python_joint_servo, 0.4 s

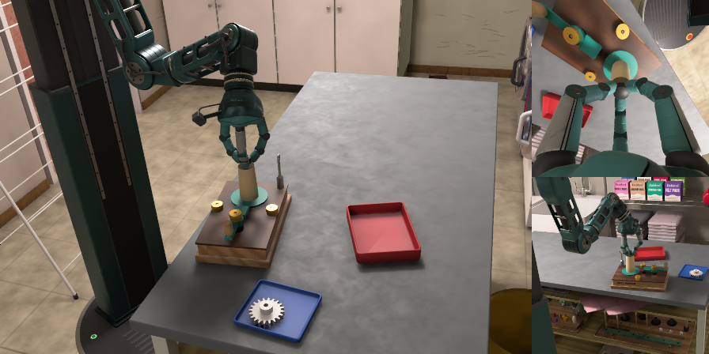R joints -15 11 104 -35 -94 -126, 465 34 156, 0 0 -100, -65 76 0, 15, tips 0 -15 151, 14 8 151, -14 8 151. Torso joints 822. Base. Camera 1242 -671 747, -61 60 -52, 73 68 -7
arm.servo_j([-0.254, 0.191, 1.821, -0.616, -1.645, -2.192])
arm.gripper.move(0.015)
arm.move_thumb(0.000, -0.015, 0.151)
arm.move_index(0.014, 0.008, 0.151)
arm.move_middle(-0.014, 0.008, 0.151)
torso.move(0.822)
base.move(0.000, 0.000, 0.000)

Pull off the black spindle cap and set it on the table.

arm.servo_j([-0.258, 0.187, 1.829, -0.624, -1.643, -2.190])
arm.gripper.move(0.031)
arm.move_thumb(0.000, 0.015, 0.130)
arm.move_index(-0.024, -0.014, 0.114)
arm.move_middle(0.024, -0.014, 0.116)
base.move(0.000, 0.000, -0.001)
